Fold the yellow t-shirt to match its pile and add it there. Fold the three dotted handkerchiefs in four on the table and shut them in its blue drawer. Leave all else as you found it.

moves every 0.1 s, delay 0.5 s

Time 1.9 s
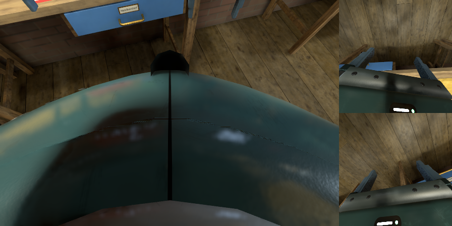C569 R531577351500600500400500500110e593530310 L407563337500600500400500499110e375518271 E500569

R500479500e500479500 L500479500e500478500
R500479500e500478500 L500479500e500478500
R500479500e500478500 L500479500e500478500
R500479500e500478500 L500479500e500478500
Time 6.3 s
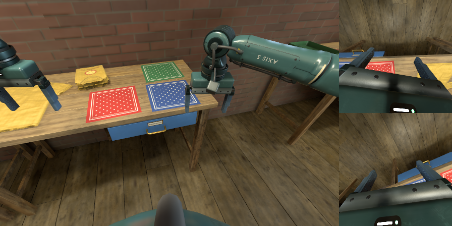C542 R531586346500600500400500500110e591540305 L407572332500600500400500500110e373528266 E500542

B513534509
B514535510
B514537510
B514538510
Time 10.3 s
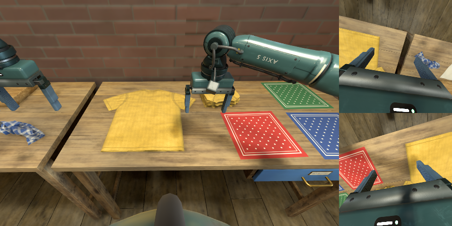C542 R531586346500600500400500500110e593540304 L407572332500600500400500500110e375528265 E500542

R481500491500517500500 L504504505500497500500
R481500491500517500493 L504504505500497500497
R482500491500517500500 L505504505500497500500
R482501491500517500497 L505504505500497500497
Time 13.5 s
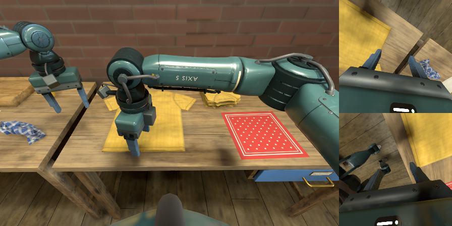C542 R480590316500600500526500596075e555540312 L422585347500600500405500469075e385529282 E500542

R487504490500517500500 L504504505500497500500e504497503
R488503490500516500500 L505504504501498500500
R488503489500516500500 L505503505501498500500
R488504489500517500495 L504504505500497500495
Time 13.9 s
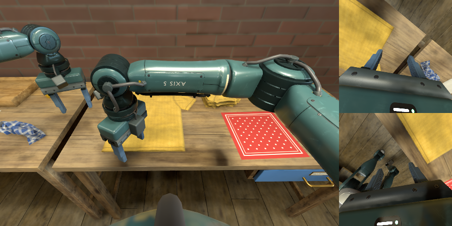C542 R474591311500600500550500587070e549541312 L424587349500600500407500464070e387529285 E500542

R488504490500517500500 L504505505500497500500
R488504490500516500500 L505504505500497500500
R489504490500516500500 L505504504500497500500
R489505490500517500495 L504504504500497500495
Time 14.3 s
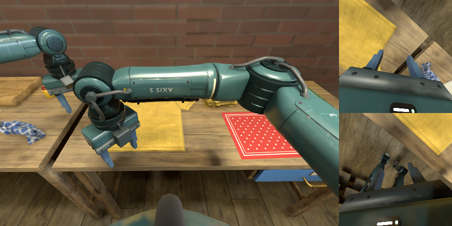C542 R469592307500600500571500571065e543541311 L426588351500600500408500460065e389528287 E500542

R489505490500517500500 L504504505500497500500
R489504489500516500500 L505504505500497500500
R489504489500516501500 L505504505500497500500
R489505489500517501495 L504504505500497500495
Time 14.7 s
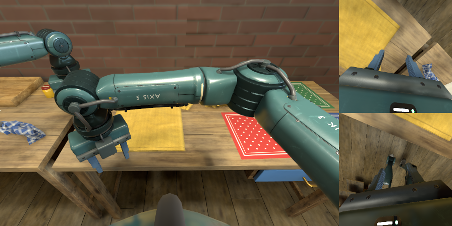C542 R464594302500600500586500550060e538542309 L428590354500600500410500456060e391529289 E500542

R490505489499517500500 L504504505500497500500
R491505490499515500500 L504503504
R494503494500509500500 L503502502500499500500
hold
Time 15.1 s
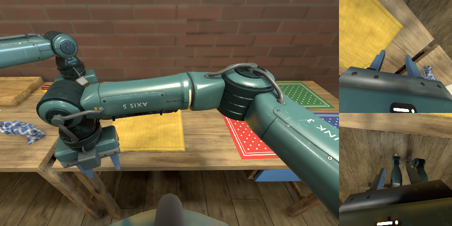C542 R459596297500600500596500526055e532543308 L430592356500600500412500452055e393530291 E500542

hold
hold
B503501500
B511505500
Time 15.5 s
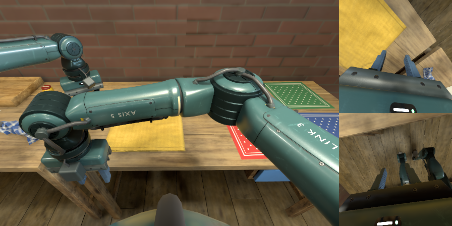C542 R454599293500600500600500502050e528544306 L432594357500600500414500449050e395530293 E500542

B523510500
B534515500
B543518500
B550521500
B555523500
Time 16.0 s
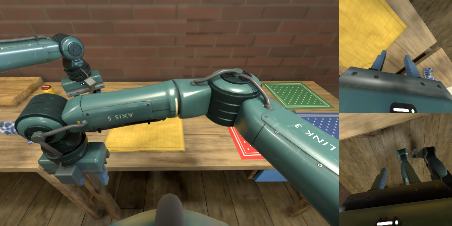C542 R454598293500600500600500502050e528544308 L432593358500600500414500449050e394530294 E500542

B557524500
B556523500
B552522500
B546520500
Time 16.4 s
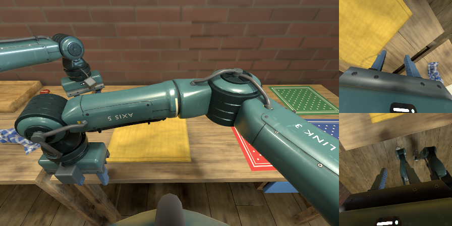C542 R454598293500600500600500502050e527544309 L432594358500600500414500449050e393530296 E500542

B537516500
B527511500
B516506500
hold
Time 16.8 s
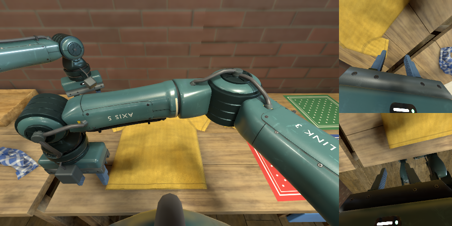C542 R454599293500600500600500502050e527544309 L432594357500600500414500449050e394530295 E500542

hold
R505512494 L505515502 B500500500
R509525490500501500497 L510532506500499500497
R510530491 L511538507
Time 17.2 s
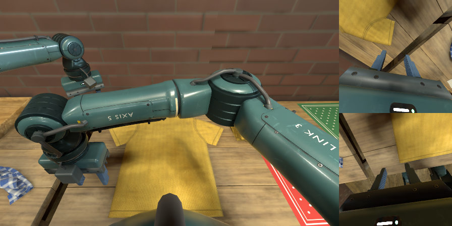C542 R454599293500600500600500502050e529544306 L432594357500600499414500449050e395530292 E500542

R510527490 L510534506
R508525490 L508530504501499500500
R506524493 L507528504e509510507
R505522496500501500500 L505526504
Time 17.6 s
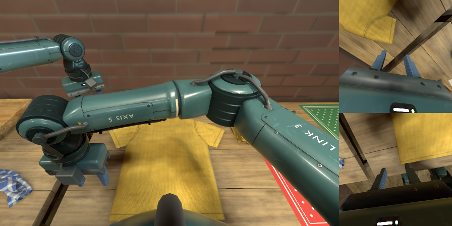C542 R456602291500600500600500502050e530546307 L433598359500600500414500448050e397534296 E500542

R503519497500501500497 L503522502
R502518498 L501520500500499500500
R500517499 L501518500
R500516500 L500516500
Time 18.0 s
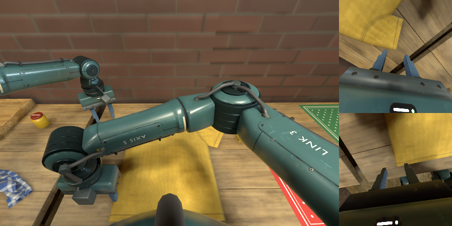C542 R459614287500600500600500501047e532552307 L437613361500600500415500447047e401540299 E500542

R500514500 L500514500
R500512500 L500512500
R500511500 L500510500
R500507500 L500506500
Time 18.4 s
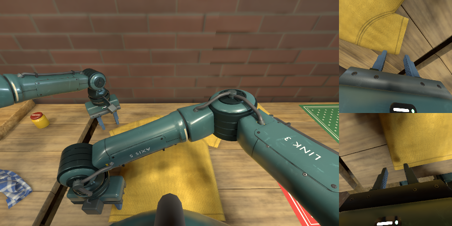C542 R461624286500600500600500500044e532556306 L439624362500600500416500446047e403544300 E500542

hold
hold
hold
R500502500 L500502500
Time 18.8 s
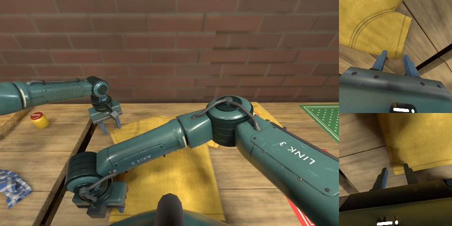C542 R461629286500600500600500500044e532559306 L438629362500600500416500446047e404547301 E500542

R500504500 L500504500
R500504500 L500505500
R500504500 L500504500
hold
L500501500
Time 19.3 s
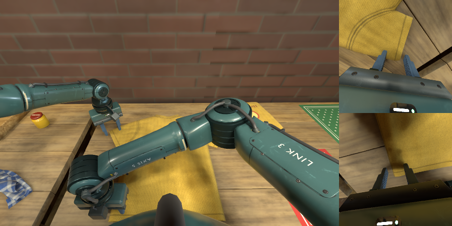C542 R461631286500600500600500500044e531559305 L438630362500600500416500446047e404548301 E500542

hold
hold
R500503500 L500502500
R500505500 L500504500
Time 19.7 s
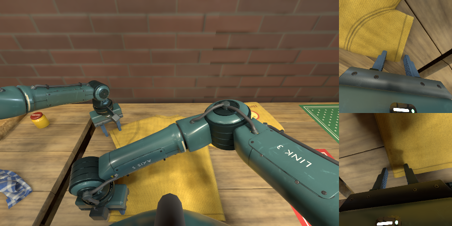C542 R461632286500600500600500500044e531560305 L438632362500600500416500446047e405549301 E500542

R500505500
L500503500
L500503500500500500500
hold
R500505500500500501496 L500503500500500500493
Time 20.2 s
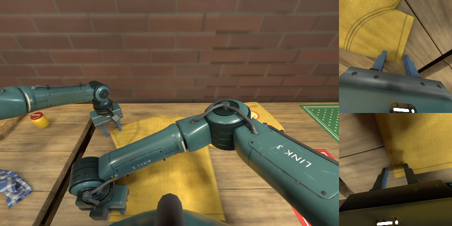C542 R461632286500600500600500500044e531560305 L438633362500600500416500446046e405549301 E500542

R501505500
R502505500500500501495 L501503501499500500492
R502505500 L501503501
R502505500499500501495 L501503501500500501495
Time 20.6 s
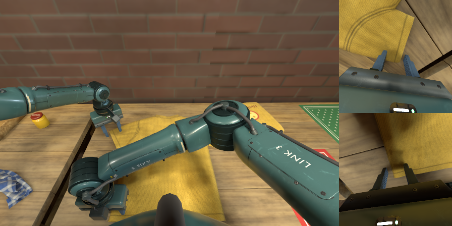C542 R460632286501600500600499500044e531560305 L438633362500600501416500446046e404549301 E500542

R503505500 L502503501
R502505501500500501494 L501503501499500500495
R503505501 L502503501
R502504500500500500495 L501503501500500500495
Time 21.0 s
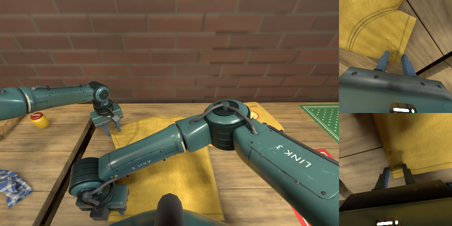C542 R461632286501600501600499501036e531560305 L439633362501600500416501446035e405550301 E500542

R503504500 L502503502
R503504500500500501495 L502503501499500501495
L502503501
R503504500499501500495 L501503501500500500495
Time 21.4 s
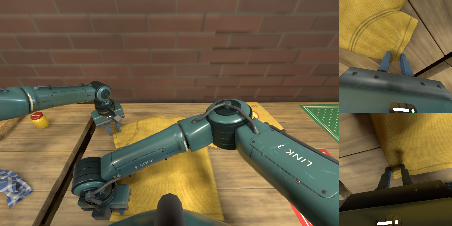C542 R462632286500600501600500501024e532560306 L440633363500600500416501446025e406550302 E500542

L502503501
R503504500500500500497 L502503501500500500497
R504504500 L502503501
R503504501 L501503501499500500495
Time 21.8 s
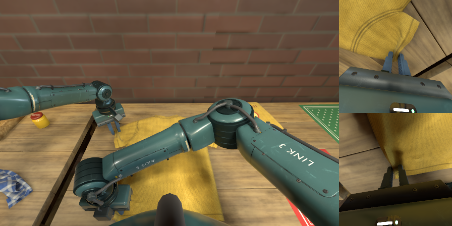C542 R463632286500600501600500501015e533560306 L441632363500600500416500446015e407550302 E500542

R504504501 L502504501
R504504500 L502504501e504498502
R503504500
hold
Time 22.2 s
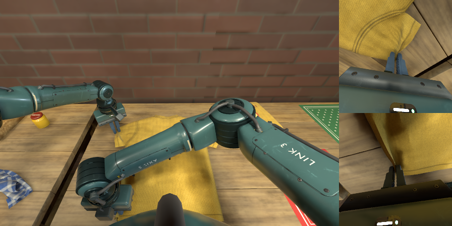C542 R464632286500600501600500500006e534560307 L442632364500600501415501447006e407550303 E500542

hold
R502499501499500502500 L502492500500503502500
R502494501499500503500 L503481500500506504500
R502492500500500504500 L504476500500507505500
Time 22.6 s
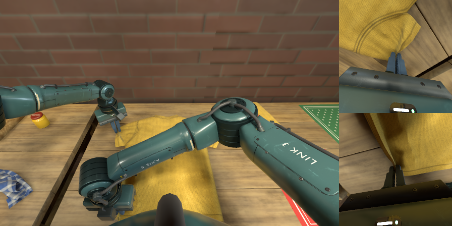C542 R465632286500600501600500500005e535560307 L442632364500600500415500447004e409549304 E500542

R501492499500500504500 L505478500500507505500
R501493500500500504500 L506480500500507505500
R502494500500500504500 L508481500500507505500
R503494500500500504500 L510482500500507505500
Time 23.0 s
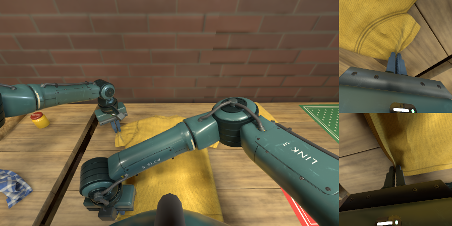C542 R466631286498600500600502500005e537559307 L443628364497600500413498450004e409547303 E500542

R504494500500500504500 L512483500500507505500
R505495500500500504500 L513483500500507505500
R505495500500500504500 L515484500500507504500e513489505
R505495500500500504495 L516485500500507504500e515487505
